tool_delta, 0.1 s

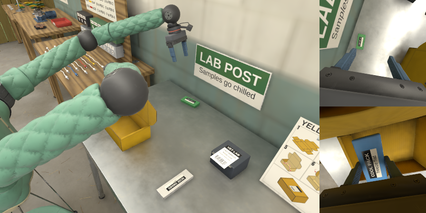R -219 669 911, 0 100 0, 60 0 -80, 58. L 101 464 1081, 24 95 -20, -69 2 -72, 83. Base. Camera 787, -1 59 81, 100 1 0

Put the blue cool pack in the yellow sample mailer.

R500500506500500500497 L500500500 B500500500
